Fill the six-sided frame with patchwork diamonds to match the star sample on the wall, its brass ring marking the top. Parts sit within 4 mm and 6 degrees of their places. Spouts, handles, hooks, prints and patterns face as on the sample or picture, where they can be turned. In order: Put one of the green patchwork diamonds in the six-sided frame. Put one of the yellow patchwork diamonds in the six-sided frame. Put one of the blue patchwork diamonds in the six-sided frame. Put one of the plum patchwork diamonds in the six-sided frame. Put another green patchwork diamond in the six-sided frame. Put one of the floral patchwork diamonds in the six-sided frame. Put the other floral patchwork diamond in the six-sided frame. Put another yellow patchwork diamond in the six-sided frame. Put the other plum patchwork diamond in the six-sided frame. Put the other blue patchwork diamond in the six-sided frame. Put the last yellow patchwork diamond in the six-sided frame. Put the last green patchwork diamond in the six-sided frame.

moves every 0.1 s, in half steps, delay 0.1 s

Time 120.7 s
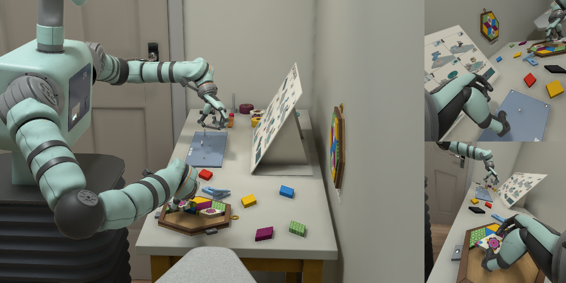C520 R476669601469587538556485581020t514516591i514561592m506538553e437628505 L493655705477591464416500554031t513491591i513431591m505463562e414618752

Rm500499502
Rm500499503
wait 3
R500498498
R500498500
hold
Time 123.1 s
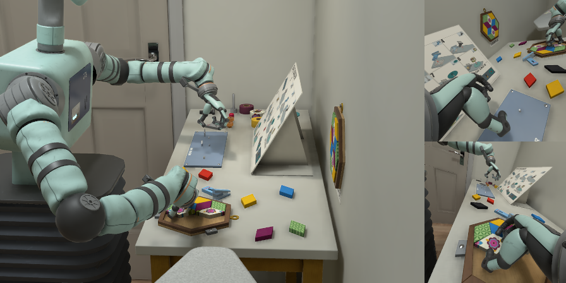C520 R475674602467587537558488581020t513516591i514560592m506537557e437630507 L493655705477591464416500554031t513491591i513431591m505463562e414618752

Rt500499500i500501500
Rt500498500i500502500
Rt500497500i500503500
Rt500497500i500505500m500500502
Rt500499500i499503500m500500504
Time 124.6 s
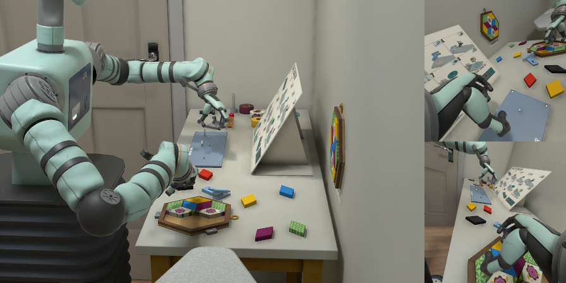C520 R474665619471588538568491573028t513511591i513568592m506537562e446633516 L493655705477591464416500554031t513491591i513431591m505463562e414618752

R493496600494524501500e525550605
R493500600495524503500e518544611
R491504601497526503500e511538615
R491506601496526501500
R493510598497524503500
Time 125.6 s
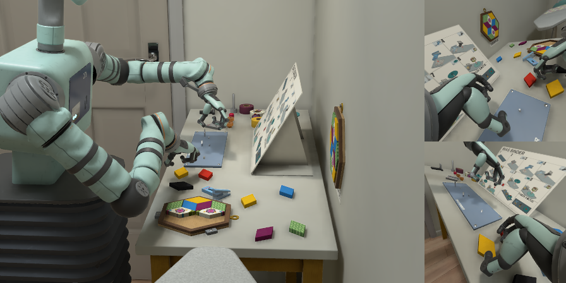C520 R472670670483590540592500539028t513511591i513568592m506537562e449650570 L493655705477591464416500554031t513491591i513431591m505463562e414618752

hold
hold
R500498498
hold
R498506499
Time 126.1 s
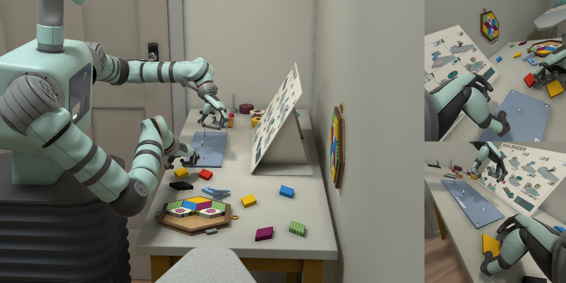C520 R472673671484590540593500538028t513511591i513568592m506537562e447651572 L493655705477591464416500554031t513491591i513431591m505463562e414618752

R498514499
R500514498
R498512499
R498506499
R500502498
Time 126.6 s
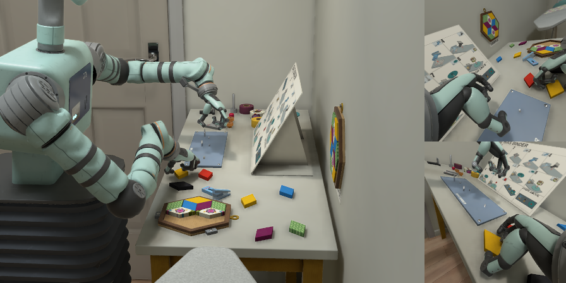C520 R471677671484590540593500538028t513511591i513568592m506537562e447651572 L493655705477591464416500554031t513491591i513431591m505463562e414618752

hold
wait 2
Rt500506500i500495500
hold
Ri500495500
Ri501495500
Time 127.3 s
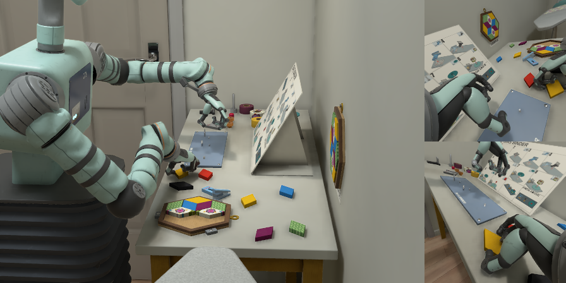C520 R472677671484590540593500538023t513515591i513564592m506537562e446651571 L493655705477591464416500554031t513491591i513431591m505463562e414618752

Rt500497499i500499499
Rt500499499i500498499
Rt500503499i500496498m500500497
Ri501495499
R498490499
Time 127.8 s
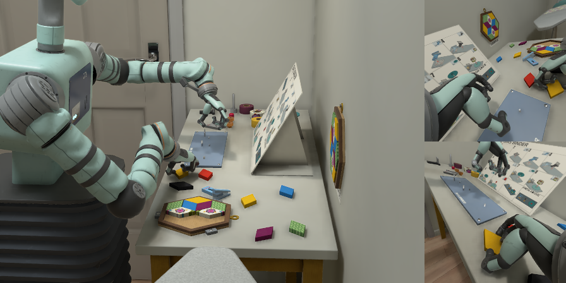C520 R472677671484590540593500538020t513516590i514561591m506537560e446651571 L493655705477591464416500554031t513491591i513431591m505463562e414618752

R498478499t500504499i500495499m500500497e509492504
R498466492t501505499e514490497
R497456480500496500500m500500497
R496460460500490500500t500502499i500497499
R496470439501486498500
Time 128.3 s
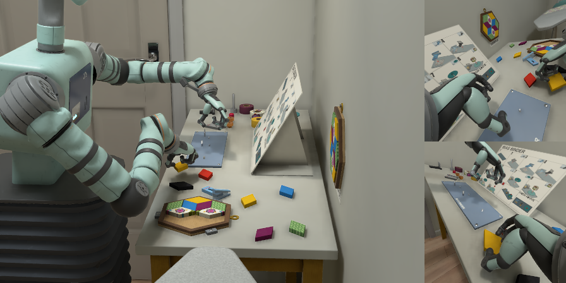C520 R472670668483590540592500540020t514516591i514561591m506537556e449650570 L493655705477591464416500554031t513491591i513431591m505463562e414618752

R496482423501484498500t499502499
R496488408501480498500i501496499
R497492402501478498500t500503499i501495499
R497494400501478498500t500504499m500501499
R497496400501478498500i501494498
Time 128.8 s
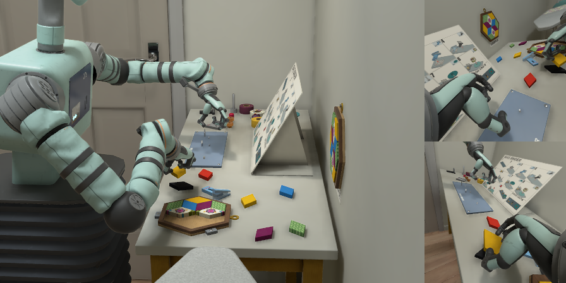C520 R471666645479590538583496555020t514516591i514561592m506537555e450648547 L493655705477591464416500554031t513491591i513431591m505463562e414618752

R495500401501478498500m500501498
R497502400502478500500
R497504400502476500500
R497504400503476497500
R497506400503478497500
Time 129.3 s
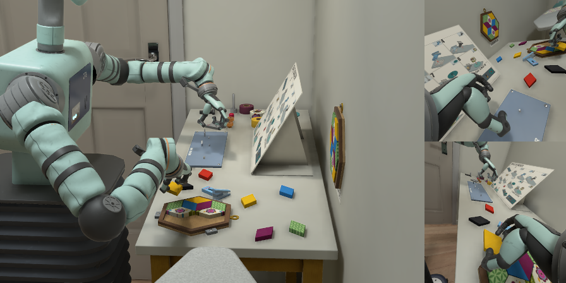C520 R470667618473590535569493572020t514516591i514561592m506538553e444636518 L493655705477591464416500554031t513491591i513431591m505463562e414618752

R498508406502480500500
R499508418502482500500
R498508439502486500500
R498512459502492500500i500495498
R499512478500496500500t500502499i500497499m500500501
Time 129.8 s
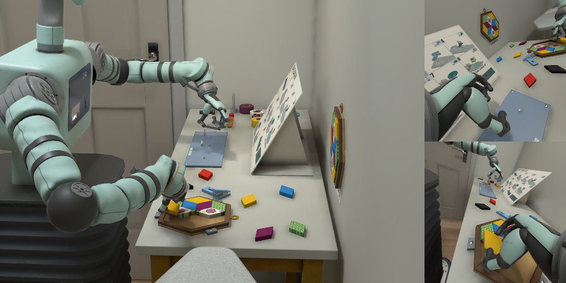C520 R470669596469590532557490582020t514516591i514561592m506538553e435622501 L493655705477591464416500554031t513491591i513431591m505463562e414618752

R498504490m500499502
R497498497500498500500
Rm500499502
hold
hold
R498500500502498501500
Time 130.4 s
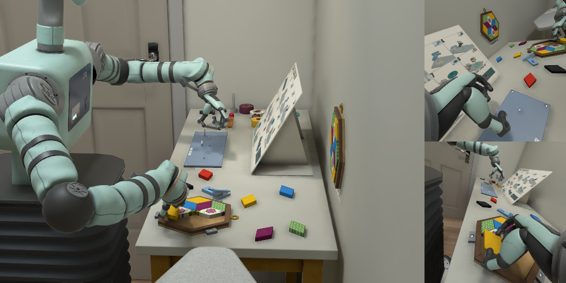C520 R470671594469589532555490583020t514516591i514561592m506537556e433622500 L493655705477591464416500554031t513491591i513431591m505463562e414618752

R500502500502496501500
R500506498
R498508499
R498508499
R498508500
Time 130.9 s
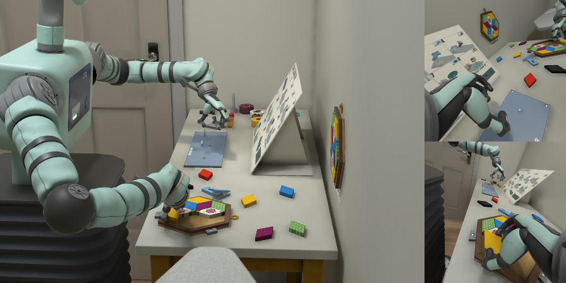C520 R470672594467589532554490584020t514516591i514561592m506537556e433623500 L493655705477591464416500554031t513491591i513431591m505463562e414618752

R496506501
R496504501
R496502499
R498500499
hold
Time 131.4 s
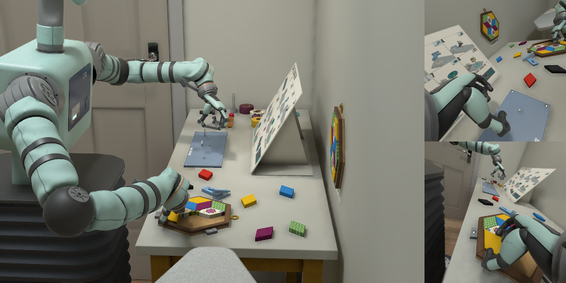C520 R470674594467589532554490584020t514516591i514561592m506537556e433624501 L493655705477591464416500554031t513491591i513431591m505463562e414618752

hold
R498498500t499501499m500500501
R500496502i500499500
Rt500499500i500501500m500500499
Rt500498500m500500499
R498498499t500497500i500502500
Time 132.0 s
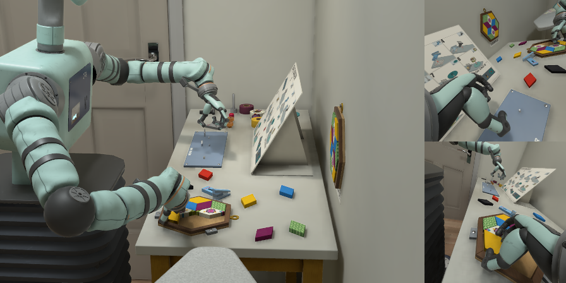C520 R470674595467589532554490584020t514516591i514561592m506537556e433625501 L493655705477591464416500554031t513491591i513431591m505463562e414618752

Rt500497500i500504500m500500503
Rm500500504
R498496499i499503500m500500505
R498486499t498498500i499503500
R500476500
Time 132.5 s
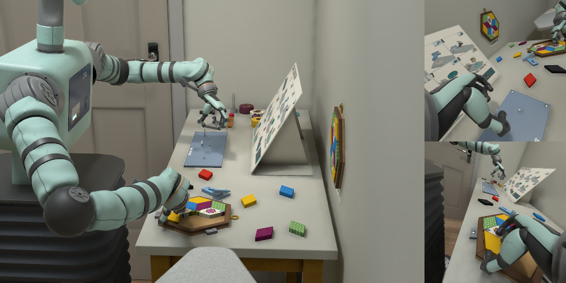C520 R470674595467589532554490584026t514512591i513565592m506536561e433624501 L493655705477591464416500554031t513491591i513431591m505463562e414618752

R505470497500504500500t500499500m500500501
R515466492500510500500
R528472489500518502500
R541482484499526502500
R551486480496532501500
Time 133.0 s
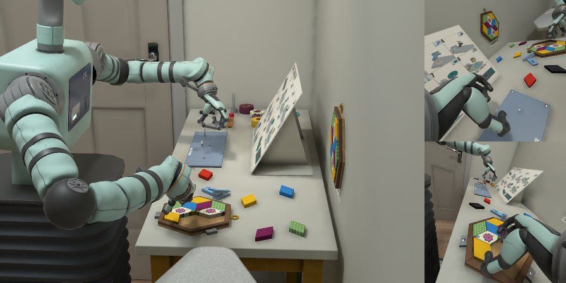C520 R475667593470589535563491577028t513511591i513567592m506536562e434620499 L493655705477591464416500554031t513491591i513431591m505463562e414618752

R558488478496536501500
R560492477498538500500
R560496475498538500500
R558496476499538502500
R558498478499538502500
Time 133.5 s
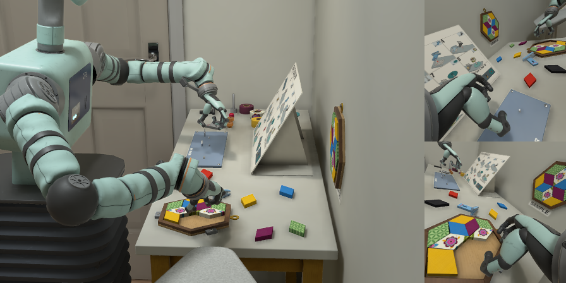C520 R493665587482589541586494551028t513511591i513567592m506536562e436618499 L493655705477591464416500554031t513491591i513431591m505463562e414618752

R558500478496536501500
R560502477496536501500
R560504477499538502500
R560506477499540502500
R558508478499538502500
